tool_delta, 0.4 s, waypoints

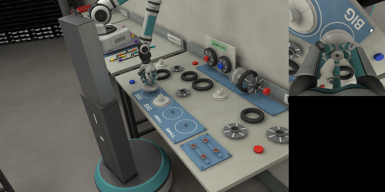R -107 869 1562, 0 100 0, -11 0 99, 27, tips 0 -21 147, 21 -6 147, 13 18 147, -13 17 147, -20 -6 146. Base. Camera 957, -9 53 85, 99 17 0

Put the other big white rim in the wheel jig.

R500499503500500500486t500520489i473506484m482476482r520478482l524507484 B500500500
